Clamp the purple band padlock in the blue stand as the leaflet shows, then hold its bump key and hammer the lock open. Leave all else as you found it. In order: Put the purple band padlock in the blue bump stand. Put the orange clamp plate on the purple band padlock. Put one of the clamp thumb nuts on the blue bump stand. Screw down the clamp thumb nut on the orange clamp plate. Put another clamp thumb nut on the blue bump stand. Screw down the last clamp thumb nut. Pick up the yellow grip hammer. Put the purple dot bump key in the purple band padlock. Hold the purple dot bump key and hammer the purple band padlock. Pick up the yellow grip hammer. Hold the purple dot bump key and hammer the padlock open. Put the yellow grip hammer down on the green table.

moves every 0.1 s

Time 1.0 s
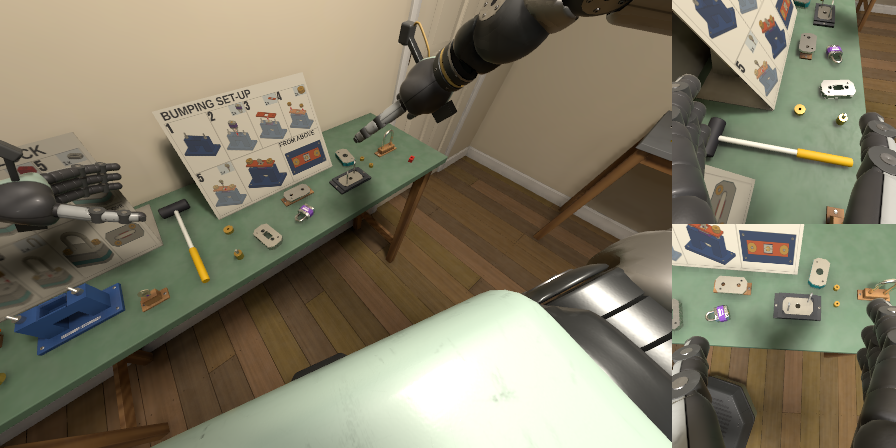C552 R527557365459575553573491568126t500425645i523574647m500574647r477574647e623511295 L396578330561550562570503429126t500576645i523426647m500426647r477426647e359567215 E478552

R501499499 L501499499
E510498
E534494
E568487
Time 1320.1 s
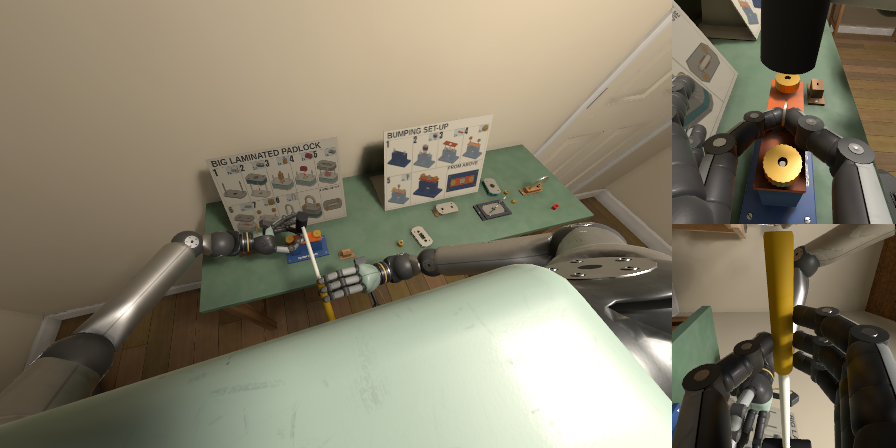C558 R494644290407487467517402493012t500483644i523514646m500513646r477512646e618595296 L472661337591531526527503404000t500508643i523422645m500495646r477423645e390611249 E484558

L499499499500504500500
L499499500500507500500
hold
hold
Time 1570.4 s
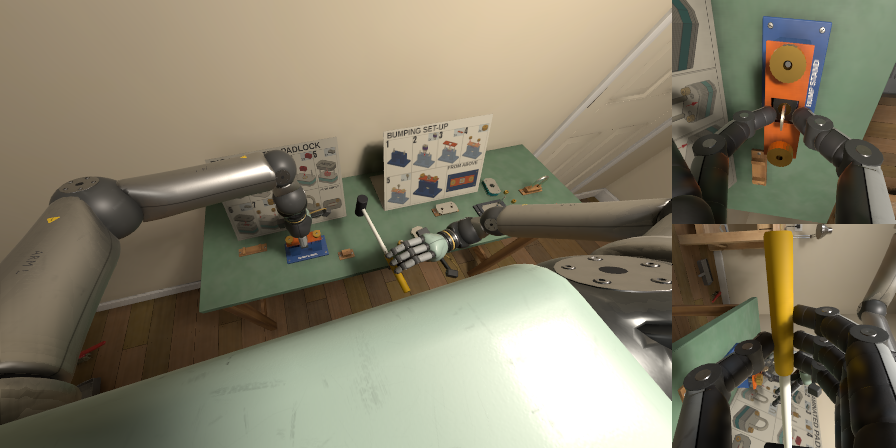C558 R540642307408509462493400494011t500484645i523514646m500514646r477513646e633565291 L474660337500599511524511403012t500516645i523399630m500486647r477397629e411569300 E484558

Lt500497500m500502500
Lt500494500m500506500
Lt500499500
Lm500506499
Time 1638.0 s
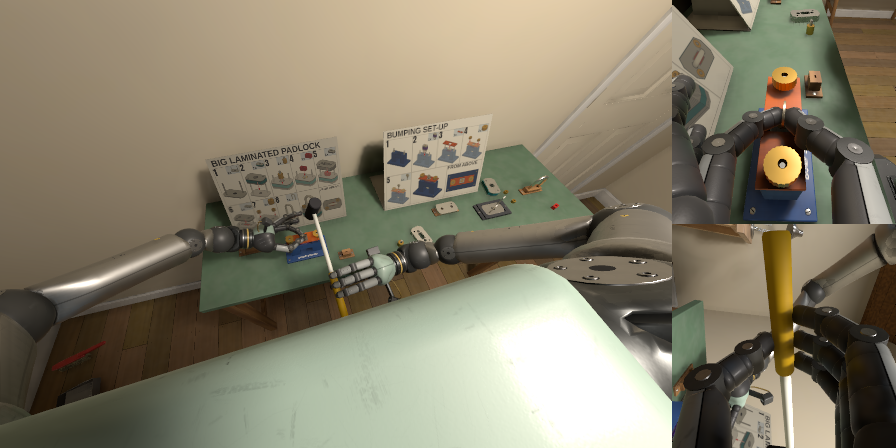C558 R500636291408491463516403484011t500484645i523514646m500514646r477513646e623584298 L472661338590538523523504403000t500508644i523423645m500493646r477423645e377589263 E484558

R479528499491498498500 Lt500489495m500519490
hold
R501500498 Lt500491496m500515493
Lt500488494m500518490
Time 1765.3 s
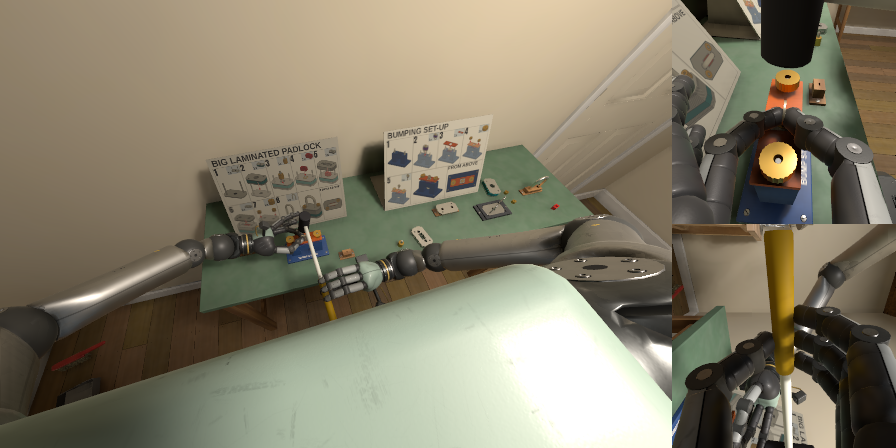C558 R495644290406496466508401492011t500485645i523515646m500514647r477513646e620590297 L472661337590531531532503405000t500507644i523422645m500494646r477422645e378594257 E484558

hold
hold
L499497499501504499500
L499497500501507499500
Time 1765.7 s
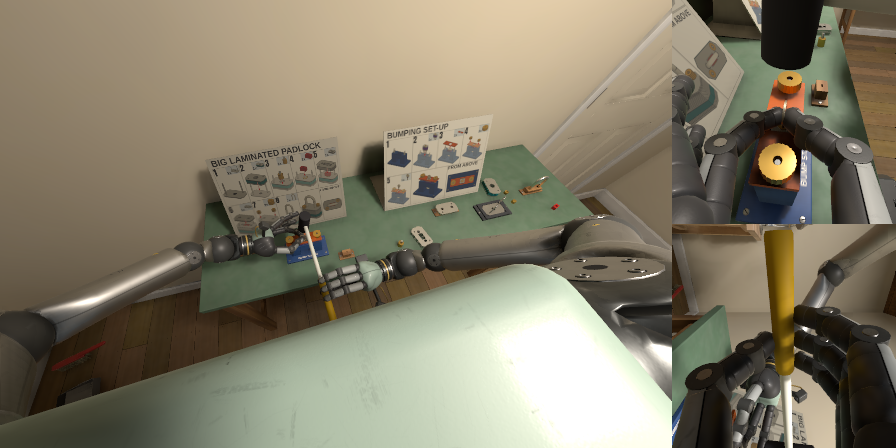C558 R495644290406495466508401492011t500485645i523515646m500514647r477513646e620590297 L472661337590531531531503405000t500507644i523422645m500494646r477422645e377594256 E484558

L499498500500505500500
hold
hold
R503478495507500503500
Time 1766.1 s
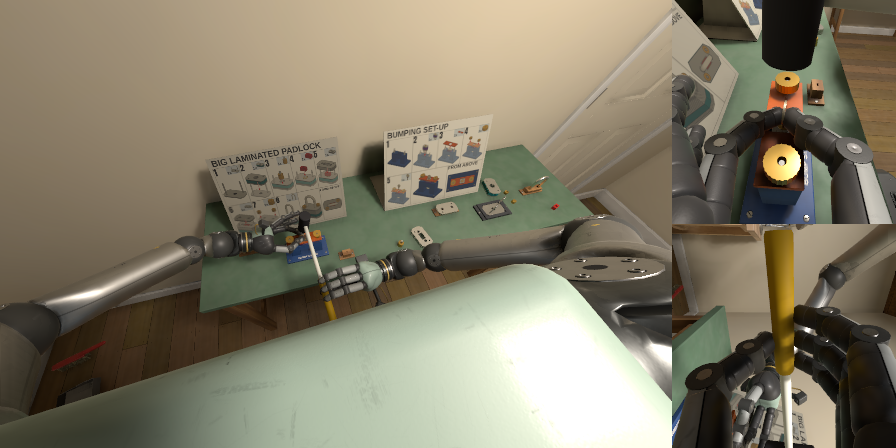C558 R495644290406495466508401492011t500485645i523515646m500514647r477513646e620590297 L472661337591531527527503404000t500507644i523422645m500494646r477422645e378593258 E484558

R503458491514500505500
R489449490518500506500e510479504
R476455491516501506500e500492508 Le500497504
R481479495507501503500e495502506 Lt500479488m500531479
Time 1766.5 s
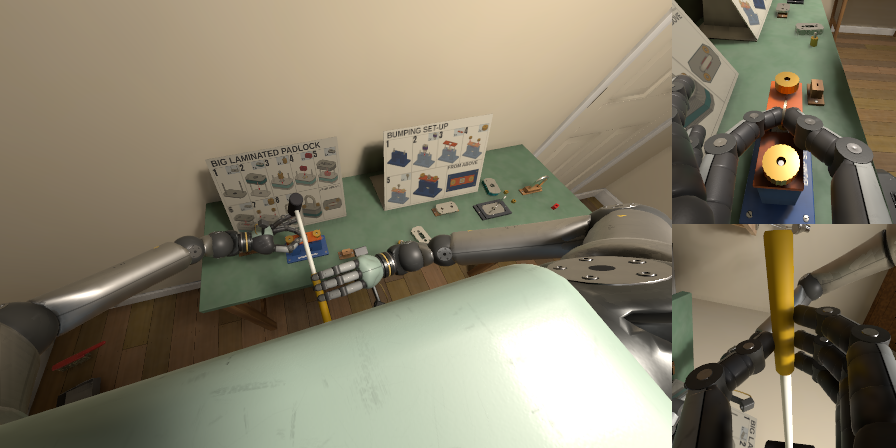C558 R491625287406495466515406471011t500485645i523515646m500514646r477513646e624583298 L471660337591531527527503404000t500507644i523422645m500494646r477422645e377592259 E484558

R496512499496499499500
R510549505484497495500 L500501499
R520578511475496492500 L500503499
R524590514471496490500t500523489i500489496 L499504499
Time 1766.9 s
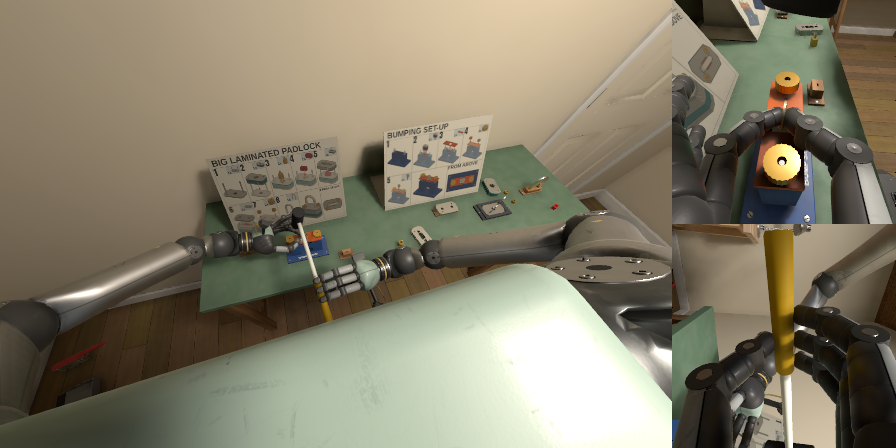C558 R494644290407494464509401492011t500485645i523515646m500514646r477513646e619591299 L472661338591531527527504404000t500507644i523422645m500494646r477422645e378592259 E484558

R521548509485498494500 L499505499
R515475500509502502500i500492497r500485494
R511422494525504507500i500495499r500481493e539446494
R504429492522503507500i500490496r500488495e529455495 L499503498
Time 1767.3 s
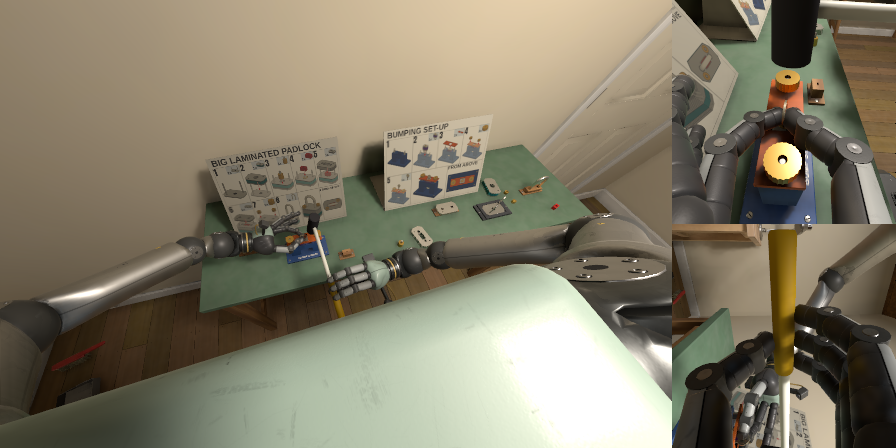C558 R501641291407495465510401488011t500485645i523516646m500514646r477512646e623585297 L472661337591531527527503404000t500507644i523422645m500494646r477422645e378592259 E484558

R487491496503500501500i500487495r500491496e496502505
R477535501489498497500
R484529502491499498500i500489496r500488495
hold
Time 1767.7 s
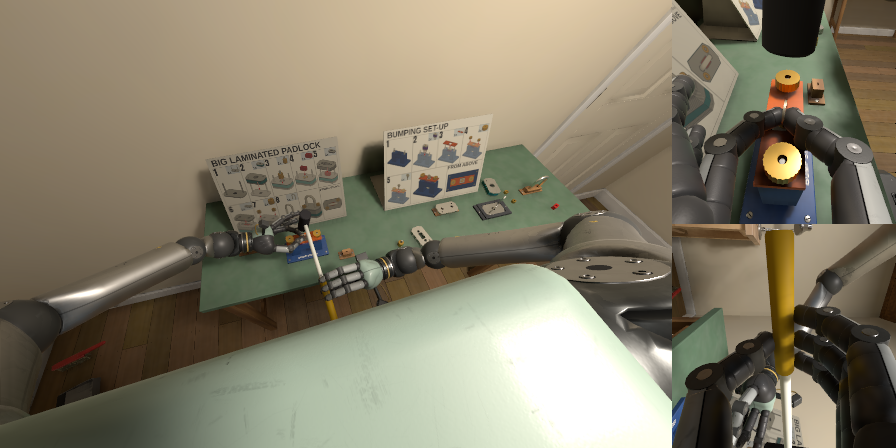C558 R495643290407494464509401492011t500485645i523515646m500514646r477513646e619590298 L472661337591530527527503404000t500507644i523422645m500494646r477422645e378592259 E484558

L499503498500500501500
hold
hold
L499501501499512500500
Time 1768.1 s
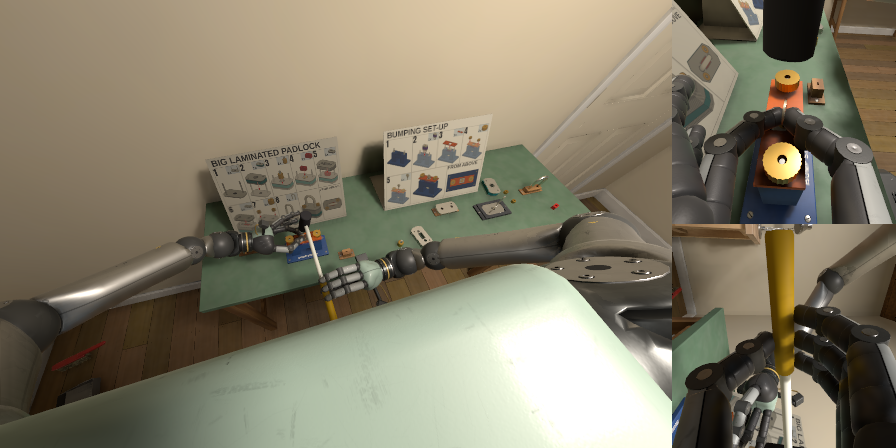C558 R495644291407495464509401492011t500485645i523515646m500514646r477513646e619590299 L472661338591531527527504404000t500507644i523422645m500494646r477422645e378592259 E484558

L499499503499522500500
L499499503499516501500
L500499501500506501500
hold
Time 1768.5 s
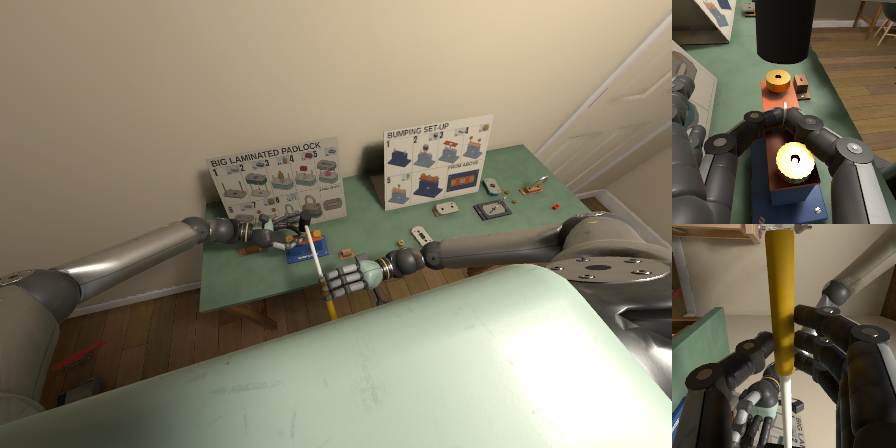C558 R495644290407495465509401492011t500485645i523515646m500514646r477513646e619590298 L472661337595531507506503400000t500508644i523422645m500495646r477422645e383589270 E484558

hold
Rr500490496 L500499496500485500500
L501499494500472500500
R499499498 L499497494500478500500e485511462
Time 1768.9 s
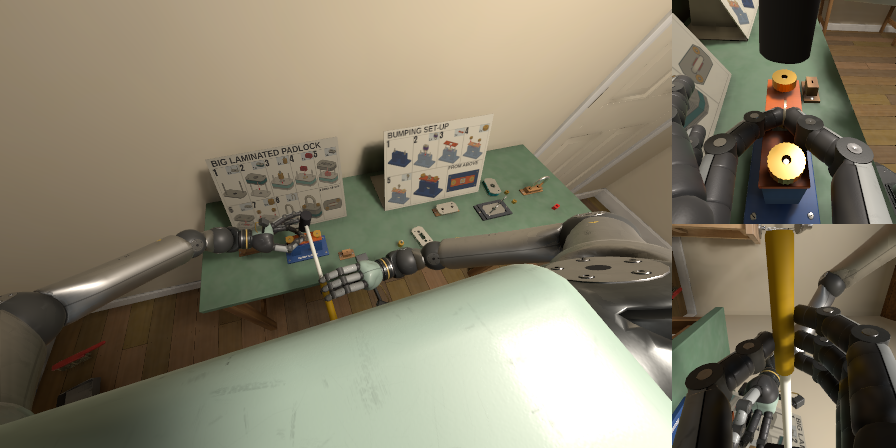C558 R496644290407495464509401492011t500485645i523515646m500514646r477513646e620590298 L472661337591531525526503403000t500508644i523422645m500495646r477422645e378593259 E484558

L499496497
hold
L499497499501501499500
L499497499501505500500
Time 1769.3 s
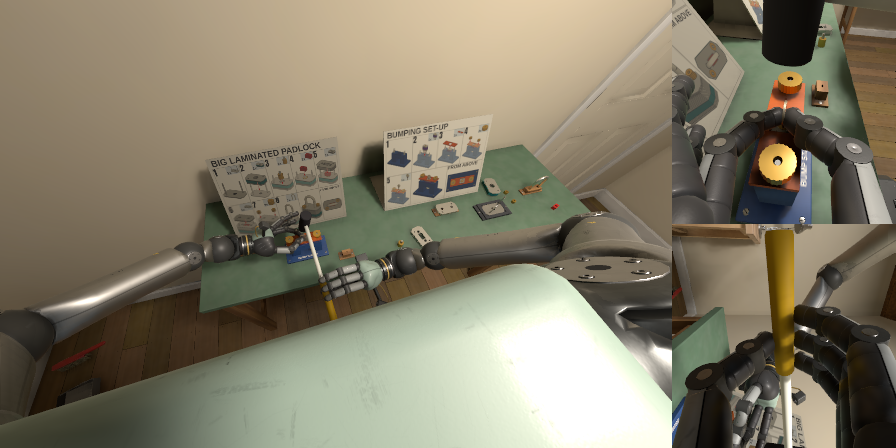C558 R495644290407495464509401492011t500485645i523515646m500514646r477513646e619590298 L472661337589531532533503406000t500507644i523422645m500494646r477422645e377593255 E484558

L499498500500508500500
L499498500500506500500
hold
L499499499500501500500
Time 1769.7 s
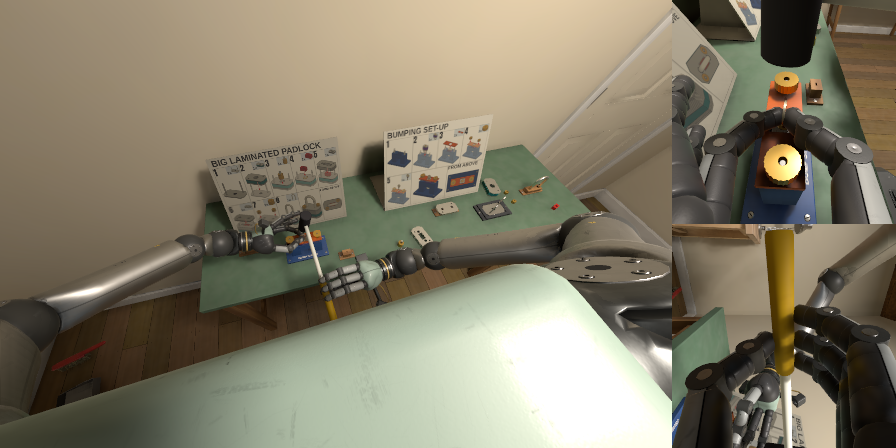C558 R495644290407495464509401492011t500485645i523515646m500514646r477513646e619590298 L472661337592531525526503403000t500507644i523422645m500494646r477422645e378592259 E484558

hold
hold
R502478495507500501500
R502457491514500503500
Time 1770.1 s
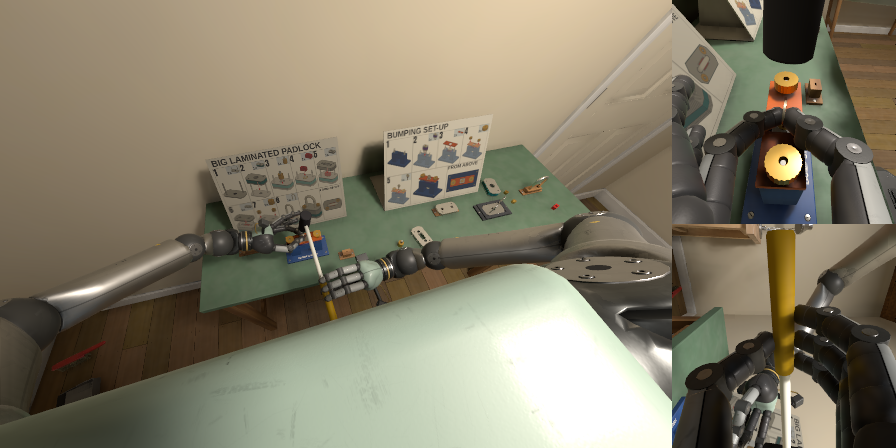C558 R496641290407495464509401488011t500485645i523516646m500514646r477513646e621588298 L472661337592531525525503403000t500507644i523422645m500494646r477422645e378592259 E484558

R487449490518501504500
R472456490515501505500
R478480493507500503500
R495512499497499499500
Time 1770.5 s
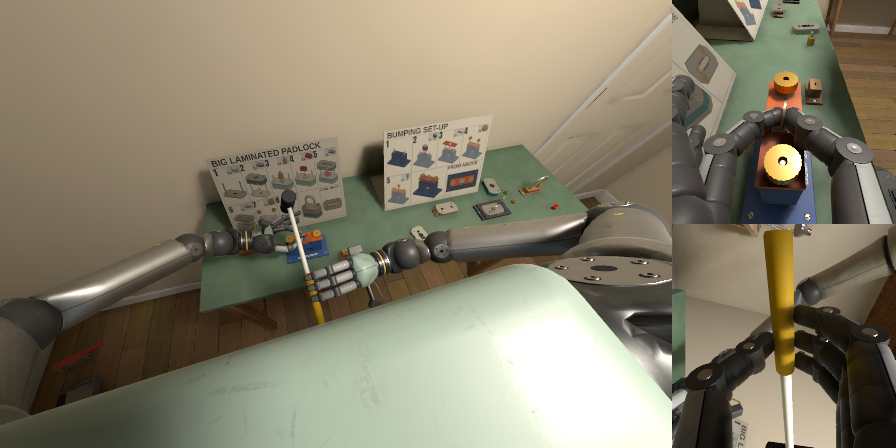C558 R489624287407497464514406470011t500485645i523515646m500514646r477514646e623583299 L472661337592531525525503403000t500507644i523422645m500494646r477422645e378592260 E484558

R512549506484498495500 L500501499
R523578512475497492500e481528502 L500503499
R527590515472496490500e473535504 L499505499
R524548510 L499506499
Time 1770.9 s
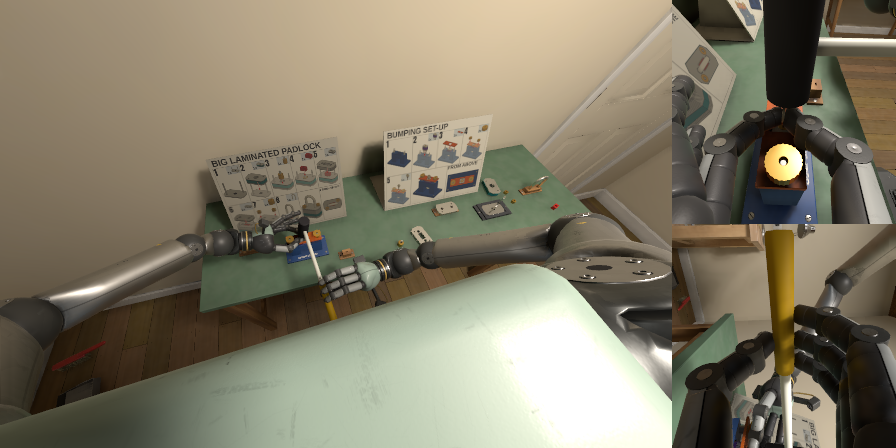C558 R496653291408495461504400502011t500485645i523514646m500514647r477515646e615594300 L472661338592531525525504403000t500507644i523422645m500494646r477422645e378592260 E484558

R519474501508501502500r500486495 L499505498
R516421494525504508500i500494498r500482494
R506430493522504507500i500489496r500489496
R484493495502500500500i500487495r500491497
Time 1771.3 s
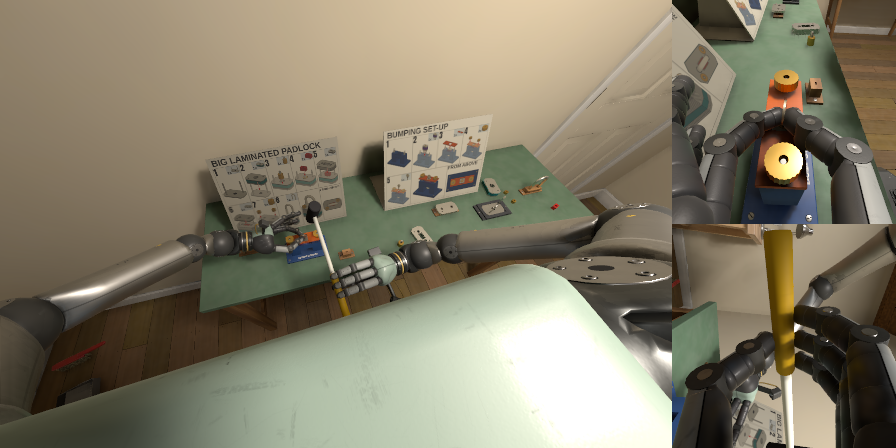C558 R503634291407497464510402481011t500485645i523515646m500514647r477513646e626579296 L472661338592531525525504403000t500507644i523422645m500494646r477422645e378593260 E484558

R472534500490498497500 L499504499
R480529501491498498500r500489496
hold
hold
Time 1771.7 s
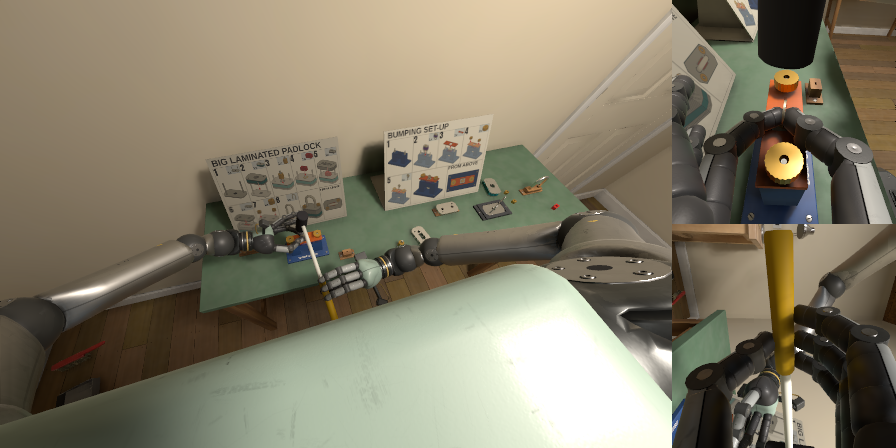C558 R495644291408496462508401491011t500485645i523515646m500514647r477513646e619590299 L472661337592530524524503403000t500507644i523422645m500494646r477422645e379593260 E484558

R501499498
hold
hold
L499502500500508501500
